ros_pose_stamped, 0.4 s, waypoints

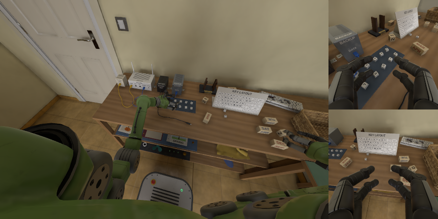R 428 -499 233, 79 11 -60, 13 -99 0, 36, tips 18 -26 147, 18 26 147, -18 20 147, -18 -19 147. L 625 64 99, 59 -65 -48, -74 -67 0, 47, tips 18 32 147, 18 -32 147, -18 -31 146, -18 32 146. Base. Camera 104 16 699, 58 14 -80, 23 -97 0
right_pose: {position: {x: 0.4278, y: -0.4995, z: 0.2334}, orientation: {x: -0.893, y: -0.061, z: -0.445, w: 0.029}}
right_gripper: {position: 0.0363}
right_thumb: {thumb_x: 0.0184, thumb_y: -0.0265, thumb_z: 0.1468}
right_index: {index_x: 0.0184, index_y: 0.0258, index_z: 0.1469}
right_middle: {middle_x: -0.0184, middle_y: 0.0197, middle_z: 0.1471}
right_ring: {ring_x: -0.0184, ring_y: -0.0192, ring_z: 0.1469}
left_pose: {position: {x: 0.6251, y: 0.0641, z: 0.0995}, orientation: {x: 0.786, y: -0.348, z: 0.468, w: 0.204}}
left_gripper: {position: 0.0473}
left_thumb: {thumb_x: 0.0184, thumb_y: 0.0316, thumb_z: 0.1468}
left_index: {index_x: 0.0184, index_y: -0.0318, index_z: 0.1466}
left_middle: {middle_x: -0.0184, middle_y: -0.0313, middle_z: 0.1465}
left_ring: {ring_x: -0.0184, ring_y: 0.0317, ring_z: 0.1464}
base: {forward: 0.0000, left: 0.0000, turn_left: 0.000}

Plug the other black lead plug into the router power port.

right_gripper: {position: 0.0362}
right_thumb: {thumb_x: 0.0184, thumb_y: -0.0265, thumb_z: 0.1467}
right_index: {index_x: 0.0184, index_y: 0.0258, index_z: 0.1468}
right_middle: {middle_x: -0.0184, middle_y: 0.0198, middle_z: 0.1475}
right_ring: {ring_x: -0.0184, ring_y: -0.0192, ring_z: 0.1470}
left_pose: {position: {x: 0.5567, y: -0.0218, z: 0.0898}, orientation: {x: 0.688, y: -0.542, z: 0.379, w: 0.300}}
left_gripper: {position: 0.0483}
left_thumb: {thumb_x: 0.0184, thumb_y: 0.0322, thumb_z: 0.1467}
left_index: {index_x: 0.0184, index_y: -0.0322, index_z: 0.1465}
left_middle: {middle_x: -0.0184, middle_y: -0.0313, middle_z: 0.1464}
left_ring: {ring_x: -0.0184, ring_y: 0.0317, ring_z: 0.1463}
